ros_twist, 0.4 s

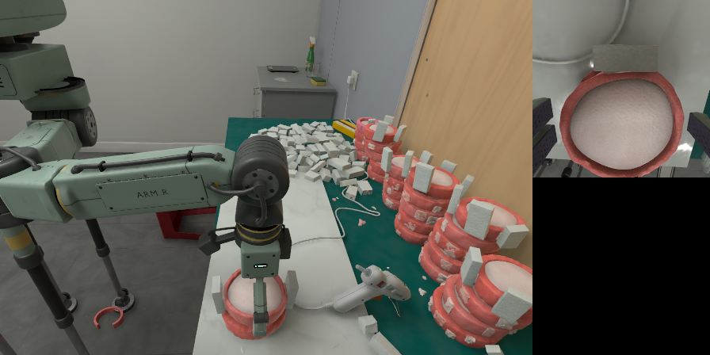R 688 -400 57, 0 0 -100, 4 -100 0, 120. Camera 667 -704 482, 8 84 -53, 100 -7 4

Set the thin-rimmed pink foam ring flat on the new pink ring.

twist: {linear: {x: 0.000, y: 0.000, z: 0.059}, angular: {x: 0.00, y: 0.00, z: 0.00}}
gripper: {position: 0.120}
